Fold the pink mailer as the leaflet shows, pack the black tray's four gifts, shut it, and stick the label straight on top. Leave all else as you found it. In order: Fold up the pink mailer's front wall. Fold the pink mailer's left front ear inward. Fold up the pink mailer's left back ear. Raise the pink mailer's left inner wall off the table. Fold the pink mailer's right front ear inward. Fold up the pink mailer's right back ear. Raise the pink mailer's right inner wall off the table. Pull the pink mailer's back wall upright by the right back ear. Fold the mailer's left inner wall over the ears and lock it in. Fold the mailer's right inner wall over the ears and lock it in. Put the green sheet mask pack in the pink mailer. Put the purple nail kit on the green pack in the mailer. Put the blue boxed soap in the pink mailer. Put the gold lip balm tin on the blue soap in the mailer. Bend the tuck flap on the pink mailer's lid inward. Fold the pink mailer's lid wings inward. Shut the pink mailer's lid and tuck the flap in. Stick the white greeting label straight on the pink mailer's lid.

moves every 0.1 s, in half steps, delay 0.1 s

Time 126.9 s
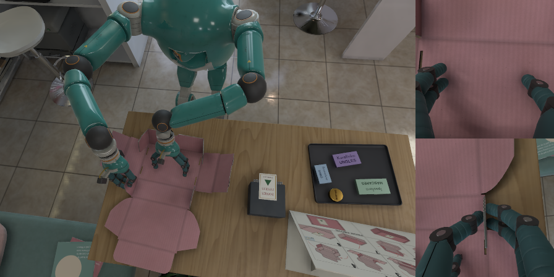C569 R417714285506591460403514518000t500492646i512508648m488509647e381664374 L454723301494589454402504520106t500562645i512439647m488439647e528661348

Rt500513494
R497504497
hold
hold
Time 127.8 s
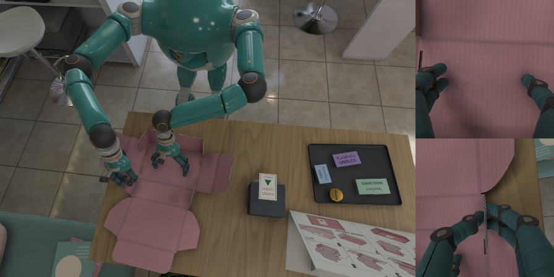C569 R418713285501591459402509518000t500493646i512508647m488508646e381663374 L454723301494589454402504521106t500562646i512439647m488439647e528661348

R508494533487500510500e470478522
R512496539485500511500
R512502541486500509500
R510508540487498506500
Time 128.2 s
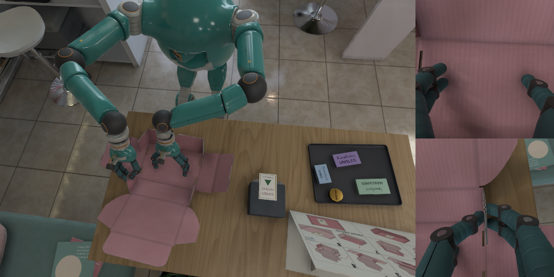C569 R420711292493586449401502517000t500493646i512508647m488508646e376658378 L454723301494589454402504521106t500562646i512439647m488439647e528661348

R508514540487498506500
R508520540487498506500
R508526535487498506500
R506530533489500506500
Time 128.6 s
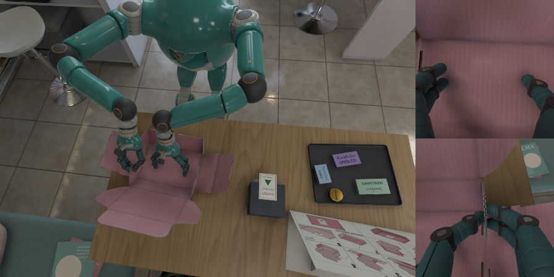C569 R422713300490579439401500516000t500493646i512508647m488508646e370658382 L454723301494589454402504521106t500562646i512439647m488439647e528661348

R504532527494500504500
R505532521497500503500
R502526512
hold
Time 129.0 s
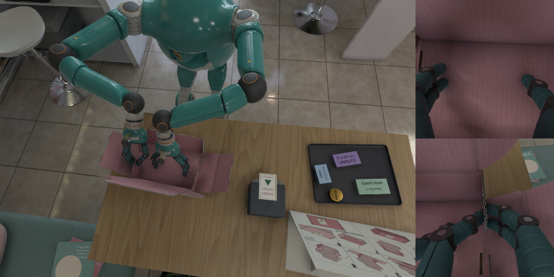C569 R424717306488573433401498516000t500493646i512508647m488508646e368660383 L454723301494589454402504521106t500562646i512439647m488439647e528661348

hold
hold
R501514503
R503518508504500501500
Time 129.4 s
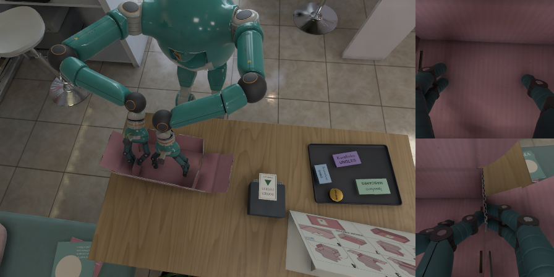C569 R424718307487573433401497516000t500493646i512508647m488508646e368660383 L454723301494589454402504521106t500562646i512439647m488439647e528661348

R502518507
R500516504
hold
hold
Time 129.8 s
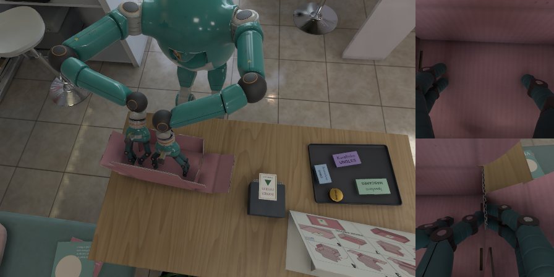C569 R424719308487573433401497516000t500493646i512508647m488508646e368661383 L454723301494589454402504521106t500562646i512439647m488439647e528661348

hold
L506480502t500511500i500491500m500491501
L511436504m500489500
L516400504t500509499m500491500
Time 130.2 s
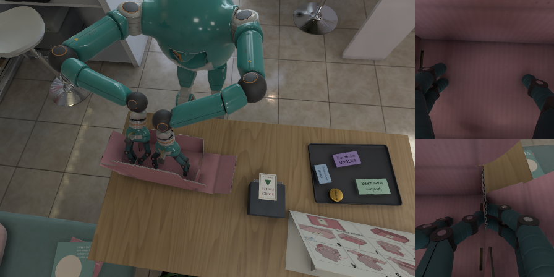C569 R424719308487573433401497516000t500493646i512508647m488508646e368661383 L455722301495589455402505521111t500565646i512437647m488437647e528660348

L523398507t500502500m500498500
L535404510502496501500t500499500i500499500e529446518
L545414511506492502500m500501500
L549440513512484507500
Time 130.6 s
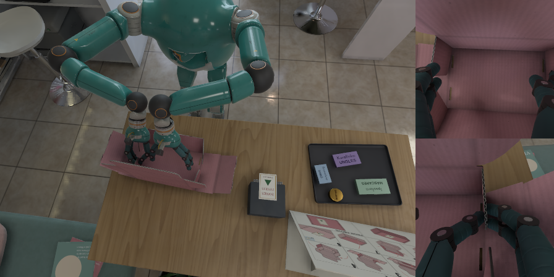C569 R424719308487573433401497516000t500493646i512508647m488508646e368661383 L460700303496589455402506520126t500573645i512430647m488429647e533649351

L549468513516476513500
L548486510518472514500
L548492508518470514500
L546494508518470514500
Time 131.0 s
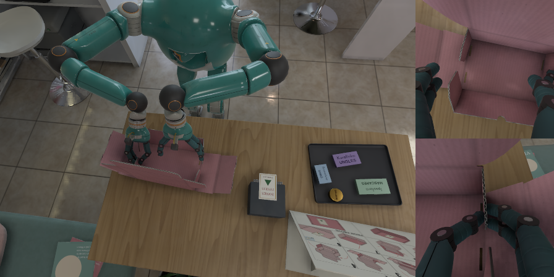C569 R424719308487573433401497516000t500493646i512508647m488508646e368661383 L471691306495593464400497504125t500571646i512429647m488430647e542645354

L546494510518472514500
L546492510518472514500
L548492510518472514500
L548492510518472514500
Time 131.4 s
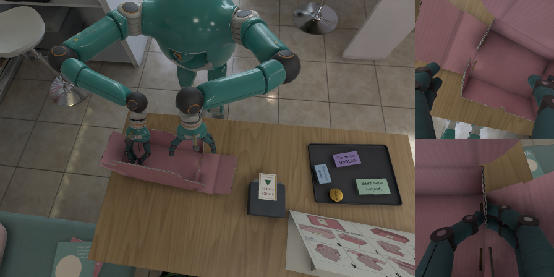C569 R424719308487573433401497516000t500493646i512508647m488508646e368661383 L481689308491597476403487481125t500571646i512429647m488430647e551646356

L548494510518472514500
L546494510518472514500
L546494510518474514500
Ri500490497m500491496 L546498508518474514500
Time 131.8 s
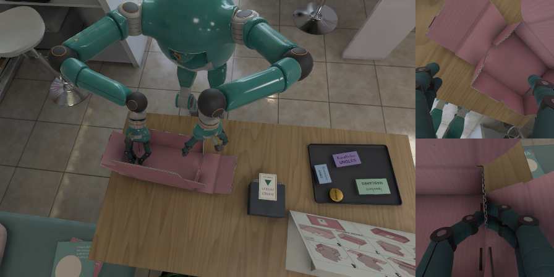C569 R424719308487573433401497516000t500493646i512508647m488508646e368661383 L491688311485598487411480458125t500571646i512429647m488430647e561647359

L547504506517472511500
L543510504517470511500e538506519
L541518505516470513500e539510520
L542524504516470513500e538512519
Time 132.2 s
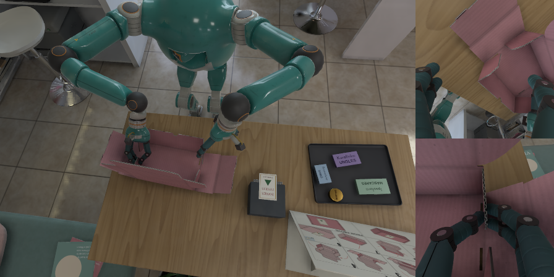C569 R424719308487573433401497516000t500493646i512508647m488508646e368661383 L501688313477597495424479438125t500571646i512429647m488430647e570649362

L540526501515470510500
L540528501515470510500
L540528501515470512500
L540526501515470512500
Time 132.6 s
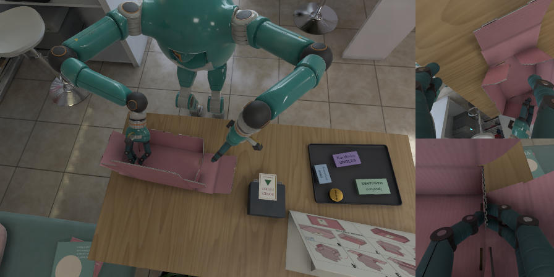C569 R424719308487573433401497516000t500493646i512508648m488508646e368661383 L510694314469595501443481420125t500571646i512429647m488430647e578652367

L540526503515470510500
L540528503515470510500
L542528504517470511500
L540530501515470512500
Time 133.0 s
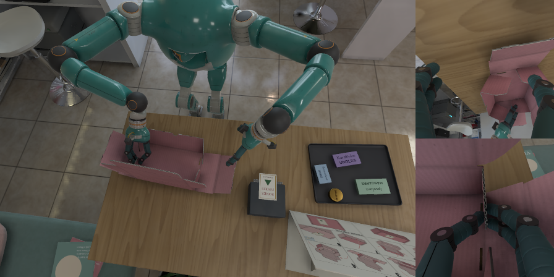C569 R424719308487573433401497516000t500493646i512508648m488508646e368661383 L519699314460591503464487408125t500571646i512429647m488430647e586656373

L532534500515470512500
L507554494512476509500
L484572487509482506500
L471566486
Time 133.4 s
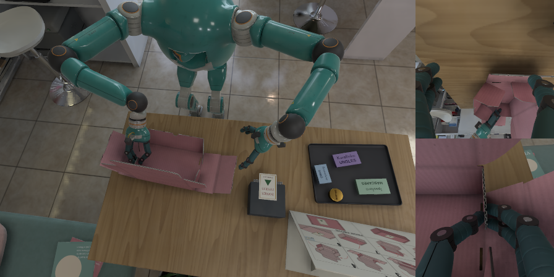C569 R424719308487573433401497516000t500493646i512508648m488508646e368661383 L524708314451587503486495401125t500571646i512429647m488430647e590659377

L474546490502498501500
L485522494
hold
hold
